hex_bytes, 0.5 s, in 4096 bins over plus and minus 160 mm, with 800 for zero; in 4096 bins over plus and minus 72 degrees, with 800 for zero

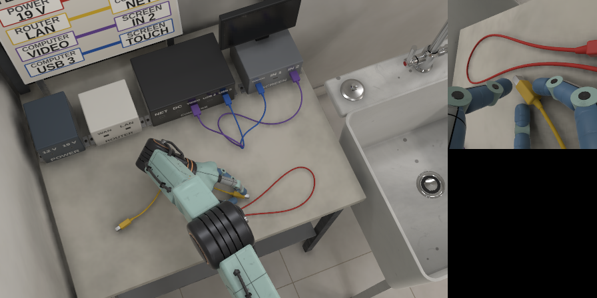R 52 1431 438, 78 61 -15, -60 79 11, 27, tips 0 -21 147, 19 11 147, -18 11 147. Base. Camera 1454, 1 93 36, 100 -1 0

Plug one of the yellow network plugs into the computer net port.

80580681F800800800E1E8008407FF7C27E27FA83E7DC7FE800800800
